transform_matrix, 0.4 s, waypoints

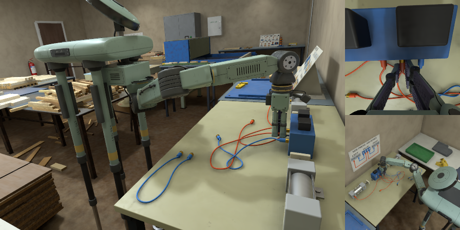R 827 -34 904, 1 0 -100, -5 -100 0, 12. Base. Camera 838 -840 1255, -45 83 -33, 89 45 -9
matrix: 0.999 -0.053 0.014 0.827 -0.053 -0.999 0.000 -0.034 0.014 -0.001 -1.000 0.904; gripper: 0.012
base: 0.000 0.000 0.000

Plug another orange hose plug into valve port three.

matrix: 0.998 -0.053 0.021 0.839 -0.053 -0.999 0.000 -0.034 0.021 -0.001 -1.000 0.905; gripper: 0.000
